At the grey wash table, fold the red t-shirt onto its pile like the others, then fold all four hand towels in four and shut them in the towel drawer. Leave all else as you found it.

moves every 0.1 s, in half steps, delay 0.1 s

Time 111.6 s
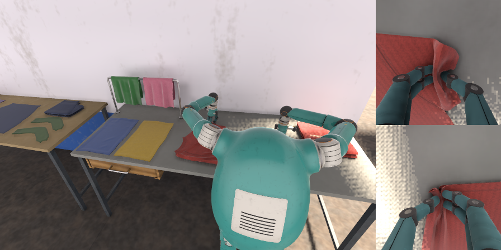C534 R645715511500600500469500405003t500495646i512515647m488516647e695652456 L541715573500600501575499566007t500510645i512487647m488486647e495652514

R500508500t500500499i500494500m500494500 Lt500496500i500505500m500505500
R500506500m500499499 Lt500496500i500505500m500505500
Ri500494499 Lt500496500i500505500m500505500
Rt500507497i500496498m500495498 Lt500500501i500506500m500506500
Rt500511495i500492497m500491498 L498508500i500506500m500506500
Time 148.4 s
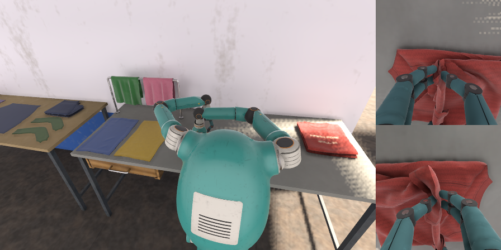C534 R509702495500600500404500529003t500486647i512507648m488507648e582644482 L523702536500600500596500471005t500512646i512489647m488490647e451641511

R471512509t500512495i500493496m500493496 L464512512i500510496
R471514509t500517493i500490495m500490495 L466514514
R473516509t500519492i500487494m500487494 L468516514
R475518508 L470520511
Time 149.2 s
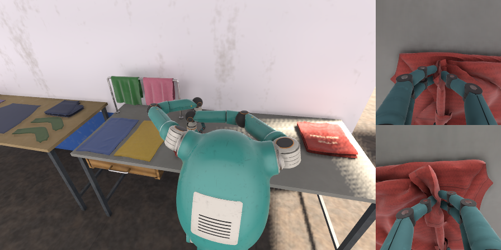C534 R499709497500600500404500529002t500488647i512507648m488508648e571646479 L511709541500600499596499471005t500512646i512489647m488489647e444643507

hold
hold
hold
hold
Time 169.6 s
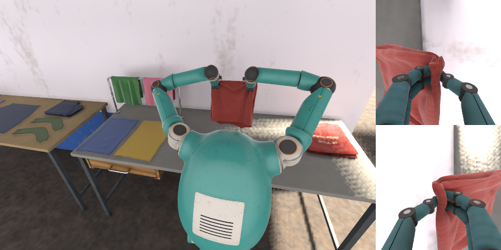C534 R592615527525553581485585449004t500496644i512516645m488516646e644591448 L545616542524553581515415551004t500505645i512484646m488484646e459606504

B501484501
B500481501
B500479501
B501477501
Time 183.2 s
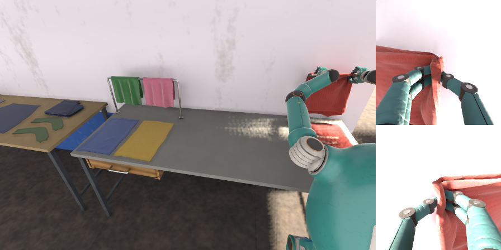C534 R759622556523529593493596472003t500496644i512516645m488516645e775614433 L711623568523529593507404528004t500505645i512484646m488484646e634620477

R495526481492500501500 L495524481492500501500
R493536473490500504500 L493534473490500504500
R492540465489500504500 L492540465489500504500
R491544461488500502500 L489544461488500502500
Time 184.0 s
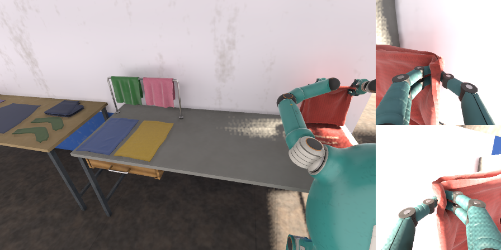C534 R755642540521545587489589456003t500496644i512516645m488516645e783615427 L707642552522545587511411543004t500505645i512484646m488484646e623624479

R490546455488500502500 L490542455488500502500
R490544455488500502500 L490544455486500502500
R488544455488500502500 L488544457488500502500
R488542455489500504500 L488544455488500502500
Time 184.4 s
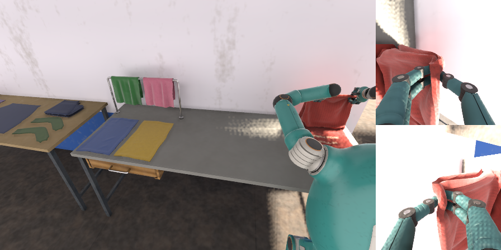C534 R753650531521552583488586450003t500496644i512516645m488516646e787616423 L705650543521552583512414550004t500505645i512484646m488484646e619626480

R488542457490500504500 L488540457489500504500
R491534463492500501500 L491532461492500503500
R493528471492500501500 L493528469494500501500
R494518479494500501500 L495518481494498501500
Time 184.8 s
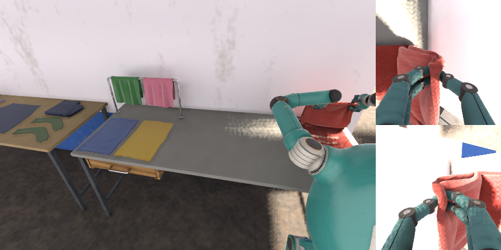C534 R751658522520557580486582445003t500496644i512516645m488517646e790617421 L703658534520557579514418556004t500505645i512484646m488484646e616628480

R496510487496500501500 L498510488
L501504494498500500500
hold
hold
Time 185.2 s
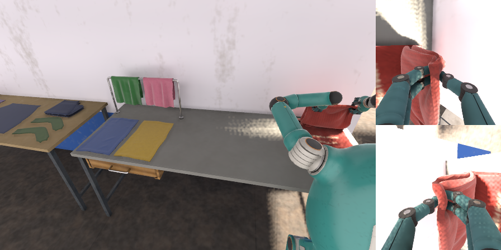C534 R751659520520559579486581443003t500496644i512516645m488517646e790617420 L702660532519559578514419557004t500505645i512484646m488484646e616628480

hold
R500500500
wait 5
R499502496 L499502496
R497506492498500500500 L499504492
R496510487 L496510487498500500500
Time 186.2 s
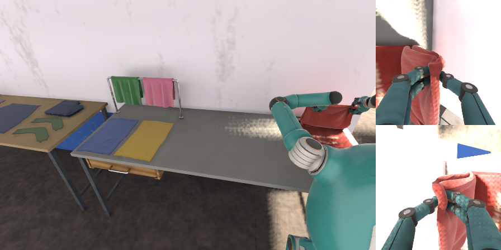C534 R751660520520559578486581443003t500496644i512516645m488517646e790618420 L702660532519559578514419557004t500505645i512484646m488484646e616629480

R497516480498500500500 L495516481496500501500
R495522472496500501500e507496491 L493522473496500501500
R492526467494500503500 L492526467496500501500
R490528463494500503500 L491530461494500501500
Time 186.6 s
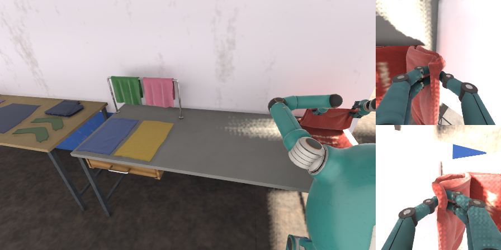C534 R749664514519561577485579441003t500496644i512516645m488517646e792617418 L701664526519561577514421559004t500505645i512484646m488484646e614630481

R488536457492500501500 L490536457492500503500
R488536457492500501500 L490536457492500503500e494506501
R490538457492500501500 L490536457492500501500
R490538457492500501500 L488536457492500501500
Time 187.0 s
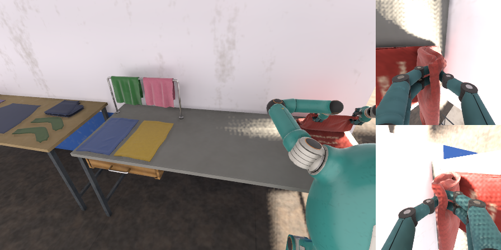C534 R747673504518565573484576436003t500496644i512516646m488517646e794620416 L698673516518566573516425564004t500505645i512484647m488484646e613632481

R488536457492500501500 L488536457492500501500
R488538457492500501500 L488538457492500501500
R488538457492500503500 L490538457494500501500
R489538459492500503500 L491538459492500503500
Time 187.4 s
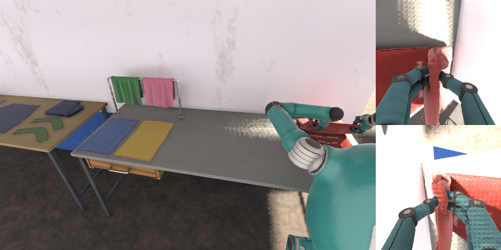C534 R744681495517570570483572432003t500496644i512516646m488517646e795622415 L696681507518569570517428567004t500505645i512484647m488484646e612637481

R489538459492500501500 L491538459492500503500
R491540459492500501500 L491538459492500501500
R491540459492500501500e502508500 L491540459492498501500e504516501
R489540459492500501500 L491540459492500501500
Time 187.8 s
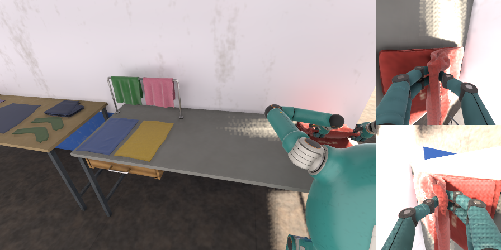C534 R742691484516574565482567428003t500496644i512517646m488517646e796625415 L693691496516574565518433572004t500504645i512483647m488484647e612641481

R489538461492500501500 L491538461492500503500
R492536465492500501500 L490536465492500503500
R493532469492500503500 L493532469492500501500
R492526475 L494526475494500501500
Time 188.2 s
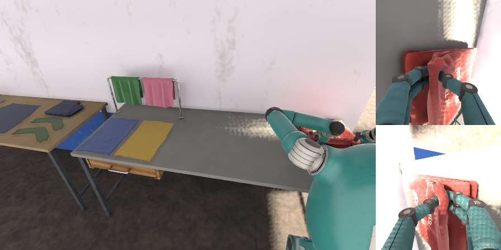C534 R740698477515577561481563425003t500496644i512517646m488517646e797628415 L692698489515577561519437575004t500504645i512483647m488484647e613645481

R495520481496500501500 L496520478496500501500
R498514486 L498512486
R499508492498500500500 L497508492498500500500
R499504496
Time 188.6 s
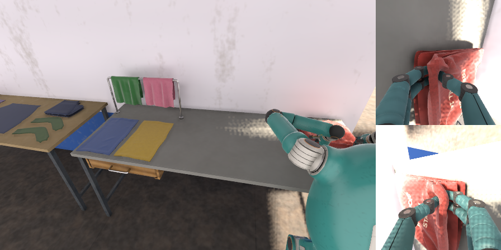C534 R739701474515579560481562424003t500496644i512517646m488517646e797630415 L691701486515579560519438576004t500504645i512483647m488484647e613648481

hold
L500500500
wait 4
R500502500 L500502500
L500504500
R498506498498500500500 L500506498498500500500
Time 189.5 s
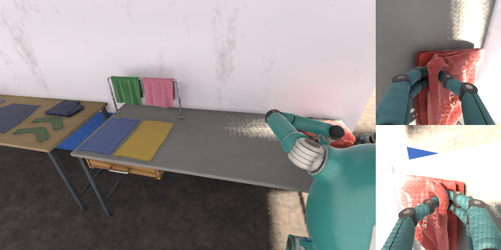C534 R739702474515579560481562424003t500496644i512517646m488517646e797630415 L691702486515579560519438576004t500504645i512483647m488484647e613648481

R497508496 L499508496
R499510496496500501500 L499510496496500501500
R499510496 L500510498
R500508498496500501500 L500508498496500501500
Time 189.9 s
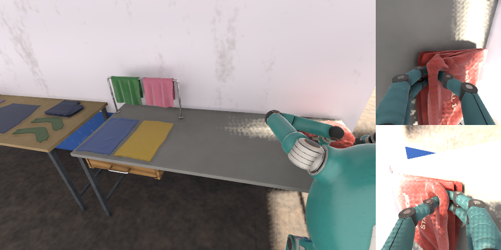C534 R739703474515580558481560423003t500497643i512517646m488517646e796631416 L691703485515580558519440578004t500504645i512483647m488483647e613649481

R500506498t500511495i500490497 Lt500486493
R500502498496500501500t500509496i500491497m500491497 Lt500491495i500512496m500511496
Rt500508496i500491497 L498504498496500503500t500502499i500507498m500506498
Rt500504498i500492498m500492498 Lt500510501i500504499m500503500
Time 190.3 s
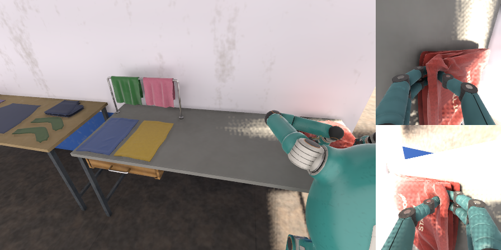C534 R739704473515581556480558421004t500496644i512518646m488518646e796631416 L691704485515581557520441579005t500505645i512483647m488483647e613649481

R500502500498500502500t500494500i500496499m500496499 L500502500t500511501i500502500m500502500
Rt500487502i500499500m500499500 L500500500498500500500t500512501i500499500m500499500
R500500498498500500500t500487502m500499500 Lt500510501m500498500
Rt500486501i500503500m500503500 L500500500498500500500t500509500i500496500m500495500
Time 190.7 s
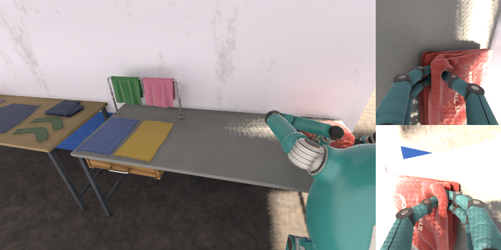C534 R739705473514582555480557420014t500486645i512516646m488517647e796630416 L690704485514582555520443580018t500519646i512485647m488485647e613649481

R500498500498500500500 Lt500503500i500495500m500494500
R500500500496500501500t500494500i500505500m500505500 L500500500498500500500t500502500i500492500m500491500
Ri500505500m500505500 L500500500496500501500t500501500i500491500m500490500
R500500500498500500500t500497500i500506500m500505500 Lt500503500i500490500m500489500
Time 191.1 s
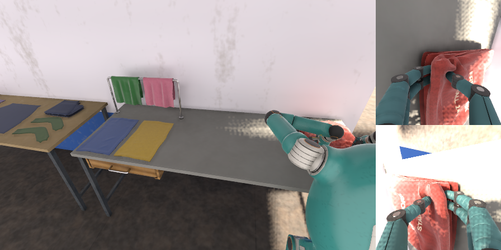C534 R739704473514583554480556419027t500477645i512521646m488521647e796630416 L690704485513583554520445581027t500523646i512479646m488479646e613649481

R500498500498500500500t500496500m500505500 L500502498498500500500t500503500i500490500m500490501
R500498498496500501500t500497500i500503500 L499502496494500501500t500503500i500491501m500492501
R499500496492500503500t500498500i500502500 L499500494492500501500i500493500m500494500
R496500490489500504500 L499498492490500502500i500501500m500499500
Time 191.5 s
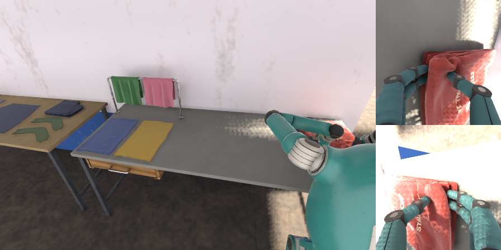C534 R739704472513585552480553418035t500474645i512525647m488525647e796629416 L690704484513585551521447582039t500526646i512470647m488470647e612649481

R495498485488500502500t500499500i500501500m500501500 L496498487488500502500t500498499i500501500e500490500
R495498481488500502500 L495498481489500504500t500494499i500504500m500505500
R494500477489500504500 L494498477489500504500t500501500i500503500
R493500473489500504500 L495500472488500502500t500497500m500502500
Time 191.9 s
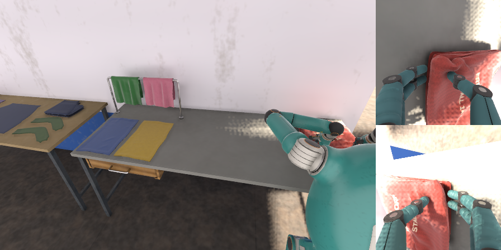C534 R738704468511590543478544413036t500473645i512526647m488526647e796628415 L689704479511590543522456587035t500524645i512472646m488472646e612647481

R493498473488500502500t500499500i500501500m500501500 L493500471488500502500t500504500i500501500m500501500
R493498473488500502500 L493498471489500504500
R493498471489500504500i500501500e497488496 L493498473489500504500t500504500i500499500
R493498473489500504500 L496498474488500502500
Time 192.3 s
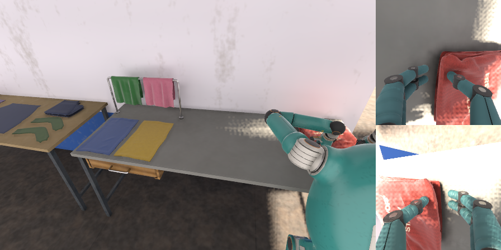C534 R736704462509593536477537410038t500472645i512527647m488527647e797626414 L688704474509593536523463590037t500527645i512473646m488472646e613648481

R494498475486500502500t500499500i500501500m500501500 L494498475488500502500
R494498479486500502500 L494498479486500502500t500501500
R495496485489500504500t500498500i500502500m500502500 L495498485488500502500t500502500i500499500m500498500
R496496489490500504500 L498496488490500504500
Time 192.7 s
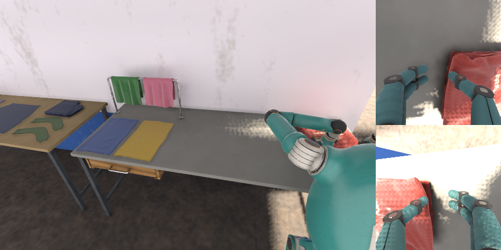C534 R735703456507596527477528407039t500471645i512528647m488528647e797624414 L686703468507596527523472593039t500529645i512472646m488472646e612648481

R499494492492500501500t500497500i500503500m500503500 L499492492492500503500t500503500i500497500m500497500
R499486494494500501500 L499486494492500501500
R499478494494500501500t500497500i500504500m500504500 L497480494494500501500t500504500i500496500m500496500
R499472494494500501500 L499470494496500501500m500497500
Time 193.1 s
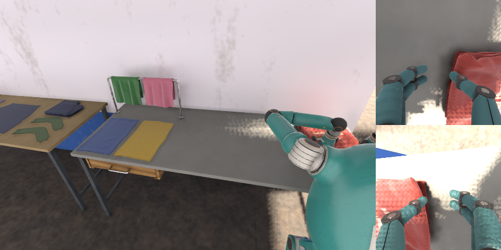C534 R734701455505597522476522405045t500468645i512530647m488530647e797622413 L686701466506598521524478595045t500531645i512470646m488470646e612647481

R499464496494500501500t500496500i500504500m500504500 L499462496494500501500t500504500i500496500m500496500
R499458496 L499458496
R497454496496500501500t500496500i500504500m500504500 L499454496496500501500t500504500i500496500m500496500
R500450498494500501500 L499450496494500503500
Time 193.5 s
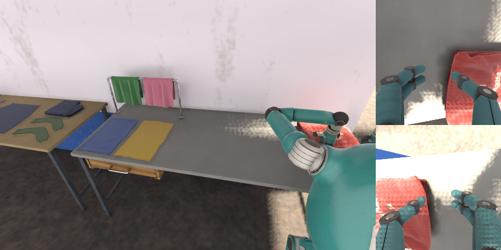C534 R734693453505598518476519405052t500465645i512534647m488534647e797618411 L686693465505598518524481595052t500535645i512466646m488466646e612642481

R500448498494500503500t500497500i500503500m500503500 L500448498494500501500t500503500i500497500m500497500
R500454498496500501500e498474488 L500454500496500501500e502464498
R500464500496500501500t500498500i500502500 L500464500496500501500i500498500m500498500e500462498
R500476500m500501500 L500476500e500472498
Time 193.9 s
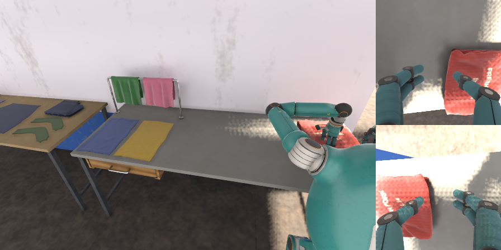C534 R734681453503599514476515404058t500462645i512537647m488537647e796613408 L685681465504599514524485596058t500538645i512463646m488463646e613634481

R500486500 L500486500
hold
R500498500
hold
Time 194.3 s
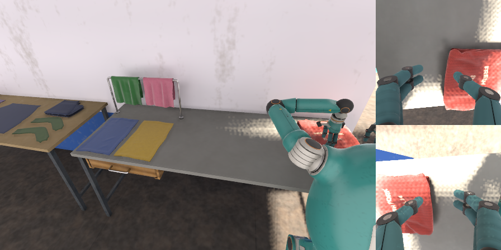C534 R734679453503599514476514404060t500461645i512538647m488538647e796612408 L685679465504599514524486596059t500539645i512462646m488462646e613632481

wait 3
B499502500
B499504500
B499505500
B499506500
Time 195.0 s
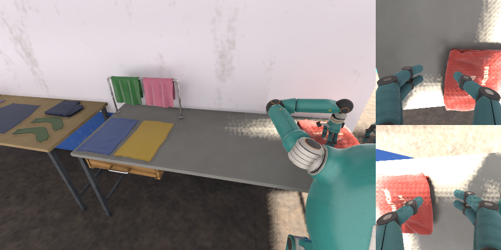C534 R733679453503599514476514404060t500461645i512538647m488538647e795612408 L684679465504599514524486596059t500539645i512462646m488462646e611632481

B498507500
B497508500
B497509500
B497511500
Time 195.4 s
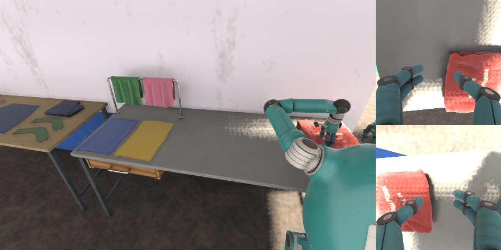C534 R729679453503599514476514404060t500461645i512538647m488538647e791612408 L680679465504599514524486596059t500539645i512462646m488462646e607632481

B497512500
B496513500
B496514500
B495516500
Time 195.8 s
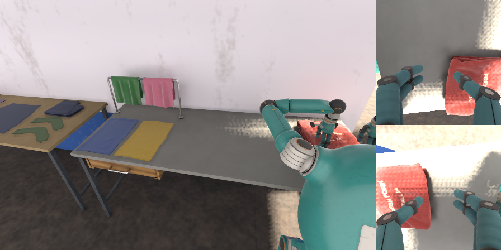C534 R724679453503599514476514404060t500461645i512538647m488538647e785612408 L675679465504599514524486596059t500539645i512462646m488462646e602632481

B495517500
B495518501
B495519501
B494520500
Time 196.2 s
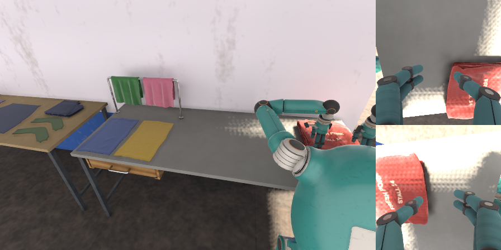C534 R716679452503599514476514404060t500461645i512538647m488538647e777612408 L667679464504599514524486596059t500539645i512462646m488462646e593632480

B494521500
B493523500
B493524500
B493525500
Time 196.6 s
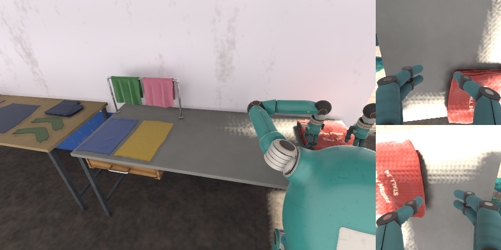C534 R706679452503599514476514404060t500461645i512538647m488538647e766612407 L657679464504599514524486596059t500539645i512462646m488462646e583632480

B493525500
B492526500
B492528500
B492529500
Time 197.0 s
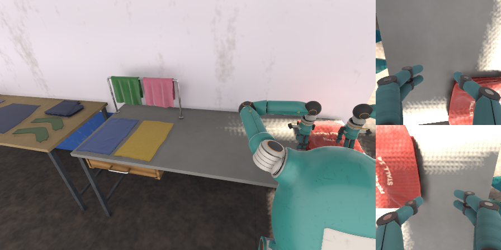C534 R694679452503599514476514404060t500461645i512538647m488538647e754612407 L645679463504599514524486596059t500539645i512462646m488462646e570632479

B492529501
B491530501
B491531500
B491532500
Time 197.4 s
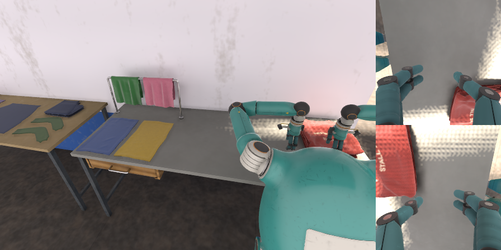C534 R678679451503599514476514404060t500461645i512538647m488538647e740612406 L629679463504599514524486596059t500539645i512462646m488462646e556632479

B490533500
B490534500
B490534500
B490535501
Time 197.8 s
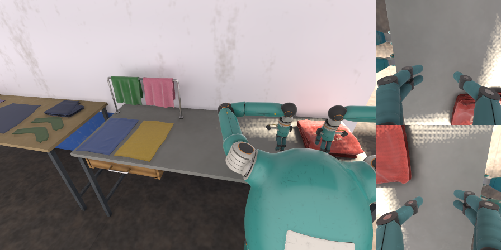C534 R662679451503599514476514404060t500461645i512538647m488538647e725612406 L614679462504599514524486596059t500539645i512462646m488462646e541632478

B490535501
B490536500
B490537500
B489538500
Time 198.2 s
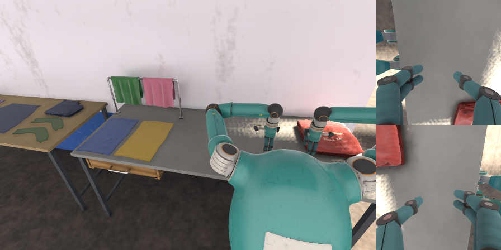C534 R646679450503599514477514404060t500461645i512538647m488538647e708612405 L597679462504599514524486596059t500539645i512462646m488462646e524632478

B489538500
B489538500
B489538501
B488539501
